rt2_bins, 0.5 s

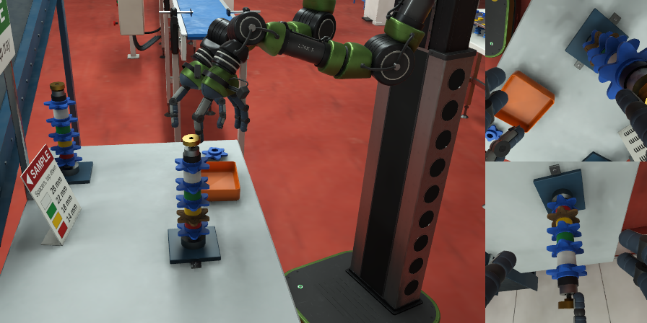R 593 -39 266, 25 51 -82, -89 45 1, 94, tips 0 -56 146, 12 55 147, -12 55 147. L 589 75 287, 0 0 -100, 98 18 0, 101, tips 0 56 147, 12 -62 147, -12 -62 147. Base. Camera 1107 1103 809, -44 -77 -46, -88 48 3

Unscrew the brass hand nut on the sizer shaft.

0 129 127 128 128 128 128 65 128 128 128 128 128 128 128 128 128 153 134 127 128 128 128 25 128 132 127 128 128 128 128 128 128 128 128 128
